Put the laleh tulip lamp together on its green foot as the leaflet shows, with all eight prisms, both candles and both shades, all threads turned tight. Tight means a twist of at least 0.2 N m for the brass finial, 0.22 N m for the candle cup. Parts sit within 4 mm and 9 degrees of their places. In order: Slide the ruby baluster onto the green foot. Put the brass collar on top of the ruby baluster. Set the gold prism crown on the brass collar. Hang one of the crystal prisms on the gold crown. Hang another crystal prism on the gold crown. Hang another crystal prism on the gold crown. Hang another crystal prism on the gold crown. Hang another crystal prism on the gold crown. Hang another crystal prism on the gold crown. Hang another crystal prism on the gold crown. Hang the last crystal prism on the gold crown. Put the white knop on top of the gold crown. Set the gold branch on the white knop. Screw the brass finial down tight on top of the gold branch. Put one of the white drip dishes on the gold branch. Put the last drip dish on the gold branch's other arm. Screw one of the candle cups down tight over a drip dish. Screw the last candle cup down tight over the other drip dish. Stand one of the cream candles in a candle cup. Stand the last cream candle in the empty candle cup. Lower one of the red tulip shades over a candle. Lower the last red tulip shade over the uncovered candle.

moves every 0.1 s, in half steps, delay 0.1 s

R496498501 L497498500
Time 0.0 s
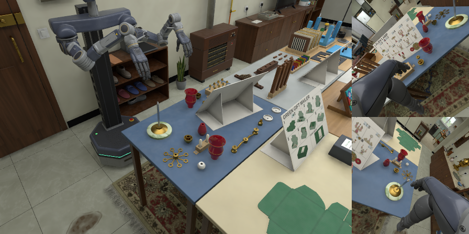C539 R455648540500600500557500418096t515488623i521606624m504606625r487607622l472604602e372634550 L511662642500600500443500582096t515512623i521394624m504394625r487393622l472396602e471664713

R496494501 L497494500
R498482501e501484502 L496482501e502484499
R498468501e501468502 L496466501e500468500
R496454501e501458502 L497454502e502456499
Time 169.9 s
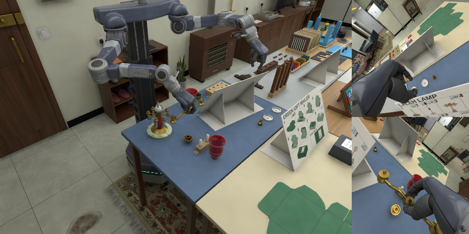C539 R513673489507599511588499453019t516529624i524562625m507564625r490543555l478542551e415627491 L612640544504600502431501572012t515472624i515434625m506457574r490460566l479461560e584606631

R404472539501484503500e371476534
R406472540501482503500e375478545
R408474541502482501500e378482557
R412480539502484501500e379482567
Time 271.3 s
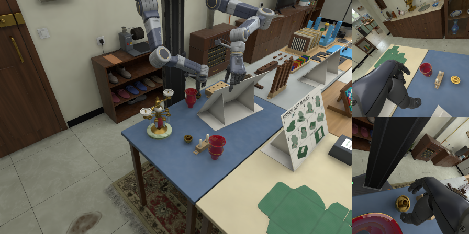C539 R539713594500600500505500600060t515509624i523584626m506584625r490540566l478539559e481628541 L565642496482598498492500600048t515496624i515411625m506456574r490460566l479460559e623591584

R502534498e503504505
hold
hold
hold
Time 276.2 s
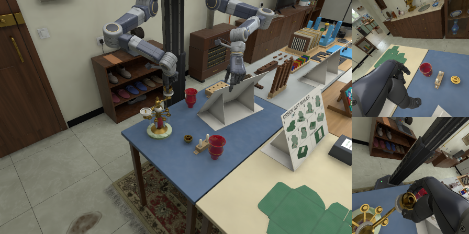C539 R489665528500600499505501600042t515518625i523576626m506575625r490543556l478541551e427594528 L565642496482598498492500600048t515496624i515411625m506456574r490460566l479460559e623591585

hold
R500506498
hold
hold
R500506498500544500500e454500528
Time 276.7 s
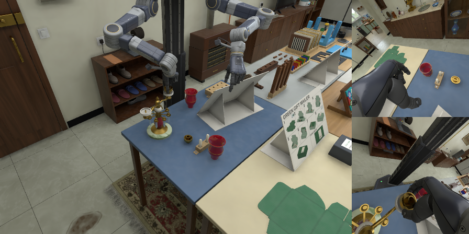C539 R490666528500600499505501600042t515518625i523576626m506575625r490543556l478541551e427594528 L565642496482598498492500600048t515496624i515411625m506456574r490460566l479460559e623591585

R500506498500590500500
R500506498500608500500e407512577
R500506498500608500500
R500506498500608500500e416502593
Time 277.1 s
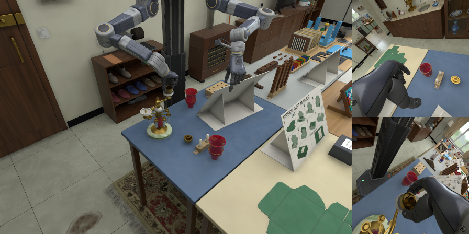C539 R489666528499600499563501577042t514519625i524576626m506576625r490543556l478541551e415597538 L565642496482598498492500600048t515496624i515411625m506456574r490460566l479460559e623591585

R500506498500608500500
R500506500500600500500t504515497e438486584
R500508500500592500500
R500508500500586500500e463500571
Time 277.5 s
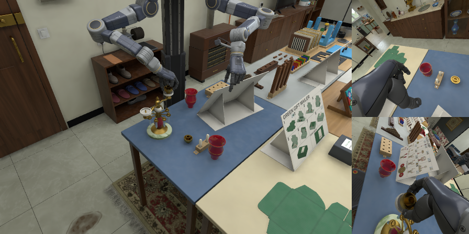C539 R489666528499600500599501511042t514519624i524576626m506576625r490543556l478541551e401597555 L565642496482598498492500600048t515496624i515411625m506456574r490460566l479460559e623591585

R500506502500582500500e475536583
R502508502500580500500
R502508502500580500500
R502506502500580500500
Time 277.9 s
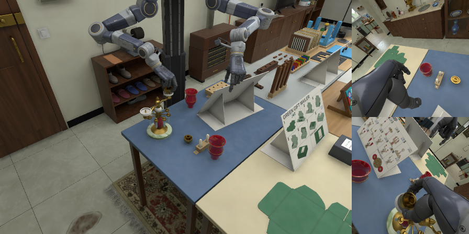C539 R489666528500600500587500452042t514519624i524577626m506576625r490543556l478541551e397605570 L565642496482598498492500600048t515496624i515411625m506456574r490460566l479460559e623591585

R502508500500584502500
R502508500502592502500e563590558
R502506500502600502500e558564504
R502506498500606502500e562552458
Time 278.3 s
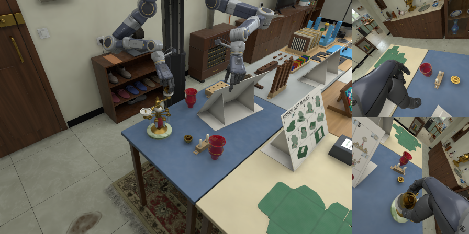C539 R489666529500600500539500408042t515520624i524577626m506577625r490543556l478541551e408627586 L565641496482598498492501600048t515496624i515411625m506456574r490460566l479460559e623591585

R505506497498608500500e590564463
R503506496498604500500
R505504497500598500500
R504504499502582502500
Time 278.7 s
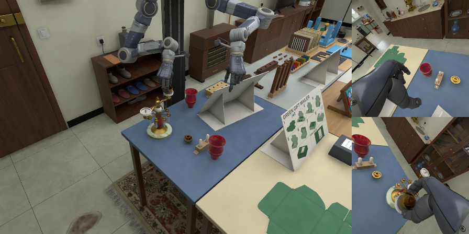C539 R489666528501600499463499407042t515518624i523575626m506575625r490543556l478541551e429642581 L565642496482598498492500600048t515496624i515411625m506456574r490460566l479460559e623591584

R504506499502564502500t503516497m499495499
R502506498500556500500
R502506500500552500500
R502506500502540502500
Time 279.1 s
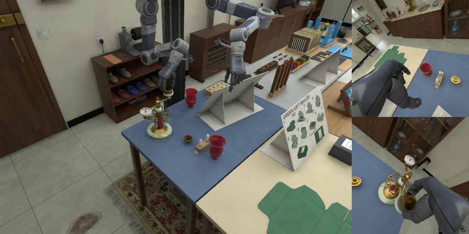C539 R490666528501600499424500435042t515518624i523575626m506575625r490543556l478541551e460651596 L565642496482598498492500600048t515496624i515411625m506456574r490460566l479460559e623591584

R502506500502520502500
R502506498
hold
hold
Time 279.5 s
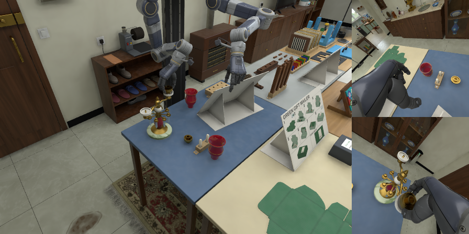C539 R490666529500600500416500446042t516519624i523576626m505575625r490543556l478541551e476649603 L565642496482598498492500600048t515496624i515411625m506456574r490460566l479460559e623591584

R502502498
Rt500515497
hold
hold
R502506498t500509499i500494499m500496499
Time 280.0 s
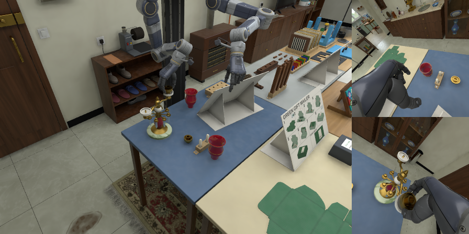C539 R490666529500600500416500446042t516519624i523576626m505575625r490543556l478541551e476649604 L565642496482598498492500600048t515496624i515411625m506456574r490460566l479460559e623591584

Rt500502500i500499500m500499500e501498506
Rt500499500i500501500m500501500e506498509
R502506500500496500500t500498500i500503500m500503500e503500509
R502506500500488500500t500497500i500504500m500504500e480504500
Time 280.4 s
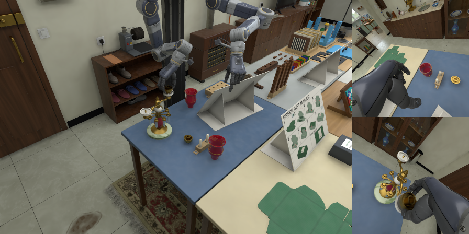C539 R490666529500600500416500446045t516517624i524577626m505576625r490543556l478541551e477648604 L565642496482598498492500600048t515496624i515411625m506456574r490460566l479460559e623591584

R502504498500480500500t500494500i500506500m500507500r500499501l500499501
R502504498500478500500t500493500i500506500r500499502l501498503
R504504499500478500500r500498506l500498505e448506483
R505500497500476500500t499498500r500499504l500499503
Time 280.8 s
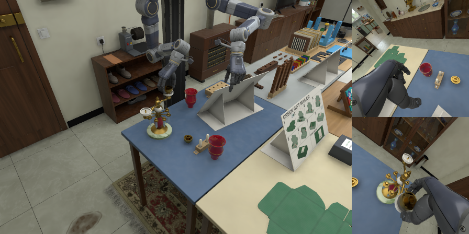C539 R489667529500600499425500434058t516511624i524584626m506583625r490542558l479540553e468650603 L565642496482598498492500600048t515496624i515411625m506456574r490460566l479460559e623591584

R505500497500476500500m501501501r500499507l500500502
R504502499500476500500l501500502
R504504499500478502500e526486549
R504502499500474502500e527484552
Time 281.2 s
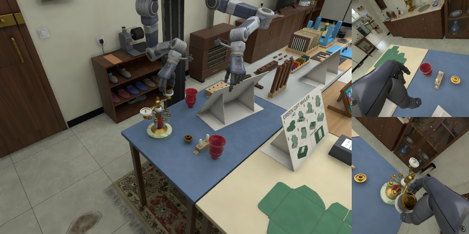C539 R490667529501600500437500423060t515509624i524585626m506584626r490541564l478539556e467649608 L565642496482598498492500600048t515496624i515411625m506456574r490460566l479460559e623591585

R504504499502446500500l500500502e526474572
R502504498502416500500
R500504500500404500500l500500502
R500502498498402500500
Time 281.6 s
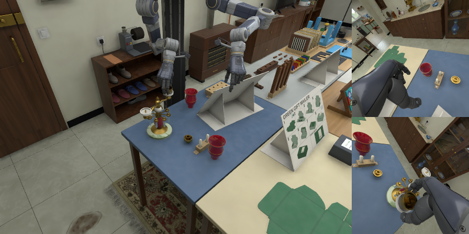C539 R490667529500600501482501402060t515509624i524585626m507584626r490541566l479539559e471644622 L565642496482598498492500600048t515496624i515411625m506456574r490460566l479460559e623591584

R503500496498400500500
R505500497498398500500
R505502497498396500500
R505502497500394500500
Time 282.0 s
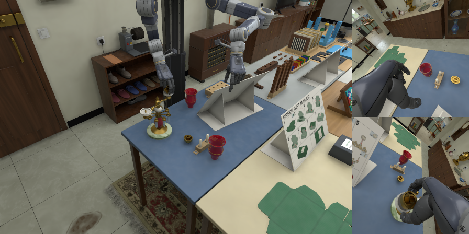C539 R489667529499600500555500416060t515509624i524585626m507584626r490541566l479539559e468645621 L565642496482598498492501600048t515496624i515411625m506456574r490460566l479460559e623591584

R504502499500392500500
R504502499500390500500
R502502498502408500500
R502502500504442501500
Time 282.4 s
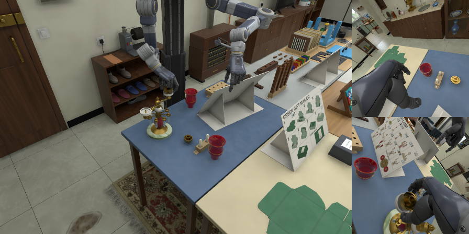C539 R489667528500600498598500481060t515509624i524585626m507584626r490541566l479539559e464650600 L565642496482598498492500600048t515496624i515411625m506456574r490460566l479460559e623591584

R502504500504464501500
R502504500502470500500
R504502501500472500500
R504504499500474500500
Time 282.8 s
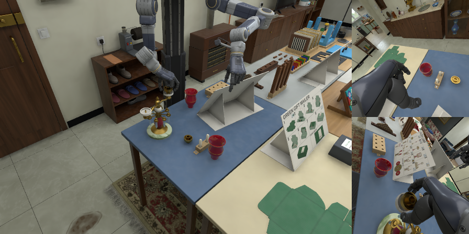C539 R489667528500600499599500511060t515509624i524585626m507584626r490541566l479539559e461651589 L565642496482598498492501600048t515496624i515411625m506456574r490460566l479460559e623591585

R505504497500472500500e477498467
R503502496500470502500e456494464
R500502498502462502500e437486454
R502504498502452500500e427478444
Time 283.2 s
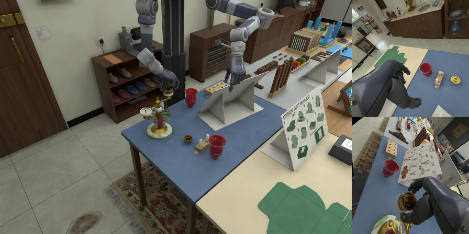C539 R490666528500600499594501533060t515509624i524585626m507584626r490541566l479539559e456650583 L565642496482598498492500600048t515496624i515411625m506456574r490460566l479460559e623591585

R502504500502446500500e426472438
R502504500500438500500e432464429
R504504499500420500500e431444408
R504502499502402500500e437420385
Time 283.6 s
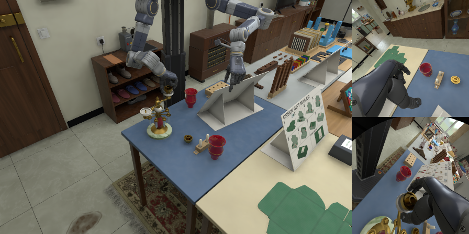C539 R489667528500600499570501572060t515509624i524585626m507584626r490541566l479539559e441644570 L565642496482598498492500600048t515496624i515411625m506456574r490460566l479460559e623591585

R505502497502394500500e451400377
R505504497500404500500e473398389
R502502498500444500500
R502502500e493478484
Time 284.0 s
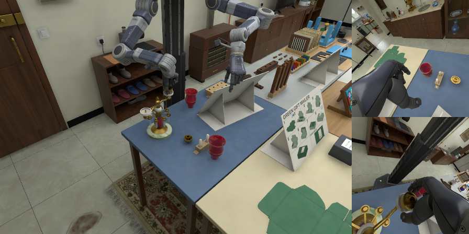C539 R489667528499600499504501600060t515509624i524585626m507584626r490541566l479539559e432624544 L565642496482598498492500600048t515496624i515411625m506456574r490460566l479460559e623591585

hold
hold
hold
Rt500501500m500499500
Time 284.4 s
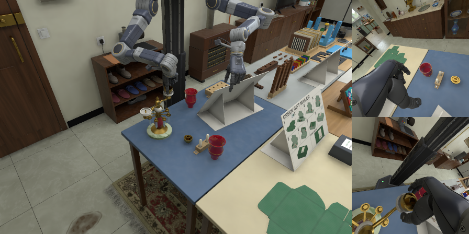C539 R489667529500600499502501600060t515509624i524585626m507584626r490541566l479539559e432622542 L565641496482598498492501600048t515496624i515411625m506456574r490460566l479460559e623591585

R505502497t500509500i500492500m500490500
R507500497t500512500i500489500m500487500e489486494
Rt500512500i500489500m500487500e485480491
R502502498500508500500t500502500i500496500m500498499e479480494
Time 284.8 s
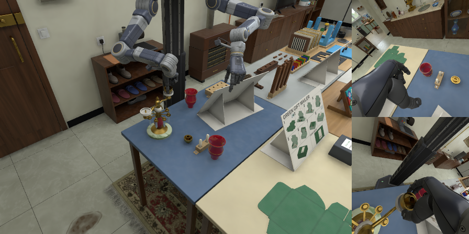C539 R490667528500600499502501600045t515517625i524577626m507576626r490541566l479539559e432621541 L565642496482598498492500600048t515496624i515411625m506456574r490460566l479460559e623591585

R502502498500548500500t500504499i500500499m500496498l500500499e450472509
R503502496500588500500t501511498i499497499m499494497r500500497l500500497e427484542
R500502498500604498500t501515498i499495499m499492498l501500497
R500502498500608498500t501513498r500500497e439536601
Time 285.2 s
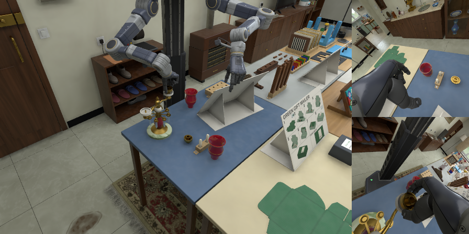C539 R490667528499600499545501589043t515518624i524576625m506576626r490541564l478539558e423617544 L565642496482598498492500600048t515496624i515411625m506456574r490460566l479460559e623591585

R502502498500608500500t502515497i499492499m500489497r500500497l501501498
R504502499500608500500t502514498l501500498
R502502498500608500500r500500497l500500498e482540625
R502504498500606500500r500500497l500500498
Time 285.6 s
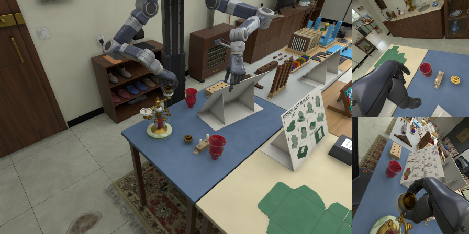C539 R489667528499600499596501527042t515518624i524576625m506576626r490541561l479540555e414627567 L565642496482598498492500600048t515496624i515411625m506456574r490460566l479460559e623591585

R502504498500606500500e500524614
R502504498500606500500r500501497l500501498e503512598
R502502498500596500500e494496566
R502502498500582500500e479482529
